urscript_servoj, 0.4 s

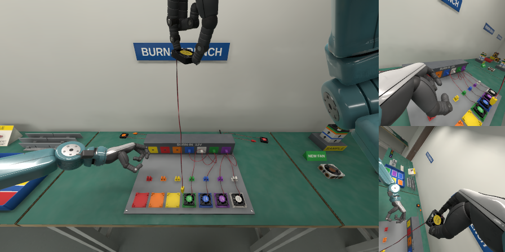R joints 113 13 -40 97 75 -99 33, 446 10 495, 20 19 -96, 65 71 27, 25, tips 16 15 125, 15 65 126, 7 45 63. L joints 87 69 -100 108 142 -23 -6, 473 165 119, -25 -78 -57, -95 30 1, 14, tips 17 -26 106, 17 -67 107, 6 -43 75. Torso joints 259. Base. Head 0 37. Camera 175 0 520, 80 0 -60, 0 -100 0
servoj([1.9641, 0.2183, -0.6948, 1.6913, 1.3162, -1.7305, 0.5745]) # right
rq_move(189) # right
set_thumb([0.016, 0.015, 0.125]) # right
set_index([0.015, 0.065, 0.126]) # right
set_middle([0.007, 0.045, 0.063]) # right
servoj([1.5203, 1.1969, -1.7437, 1.8880, 2.4825, -0.4009, -0.0991]) # left
rq_move(218) # left
set_thumb([0.017, -0.026, 0.106]) # left
set_index([0.017, -0.067, 0.107]) # left
set_middle([0.006, -0.043, 0.075]) # left
set_torso([0.259])
set_base([0.000, 0.000, 0.0000])
set_head([0.0019, 0.6427])

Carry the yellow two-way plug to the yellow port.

servoj([2.0535, 0.2191, -0.8015, 1.6777, 1.4204, -1.6389, 0.6352]) # right
rq_move(229) # right
set_thumb([0.017, 0.027, 0.123]) # right
set_index([0.017, 0.054, 0.123]) # right
servoj([1.5006, 1.1849, -1.7394, 1.8806, 2.4889, -0.3885, -0.1154]) # left
rq_move(217) # left
set_index([0.017, -0.067, 0.108]) # left
set_base([0.000, 0.000, -0.0003])
